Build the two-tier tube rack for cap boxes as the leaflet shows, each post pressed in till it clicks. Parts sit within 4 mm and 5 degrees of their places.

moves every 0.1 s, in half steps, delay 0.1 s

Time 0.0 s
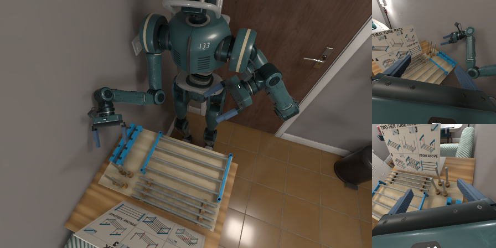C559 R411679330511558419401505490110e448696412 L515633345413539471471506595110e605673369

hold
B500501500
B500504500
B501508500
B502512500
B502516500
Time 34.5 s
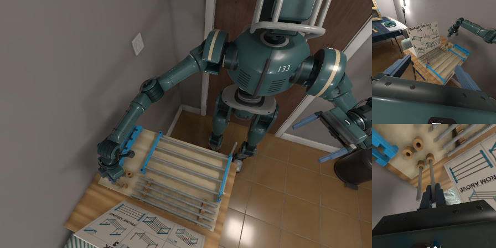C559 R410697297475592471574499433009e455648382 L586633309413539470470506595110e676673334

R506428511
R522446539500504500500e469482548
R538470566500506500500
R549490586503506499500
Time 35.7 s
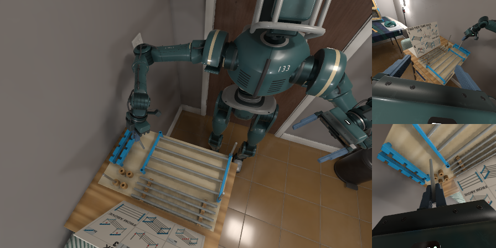C559 R436683342470592474565500424009e444639431 L586633309413539470470506595110e676673334

R557504597501508498500
R548510582501506498500
R537514563501506498500e522470552
R521522536
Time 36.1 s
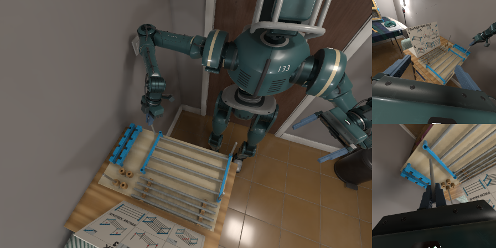C559 R448684362469592476561500421009e449627449 L586633309413539470470506595110e676673334

R508530512
R501524503
hold
R500500500
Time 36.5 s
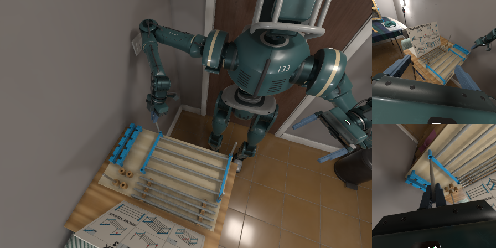C559 R450689367469592477560500420009e451626452 L586633309413539470470506595110e676673334

hold
hold
R500504500
R501508503
R503510503501500498500
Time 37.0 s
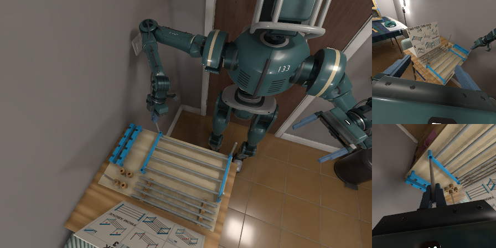C559 R451690367469592477560500420009e451626452 L586633309413539470470506595110e676673334

R502512501
R500512500
R500510500
R502510501498500499500
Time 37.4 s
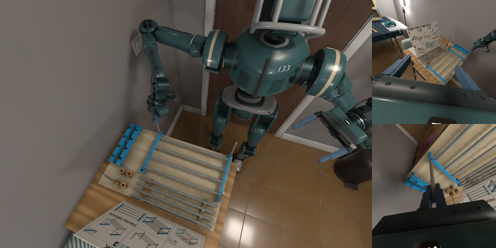C559 R451692367470593477560500420009e450626452 L586633309413539470470506595110e676673334

R500512500
R500512500
R500512500
R500510500
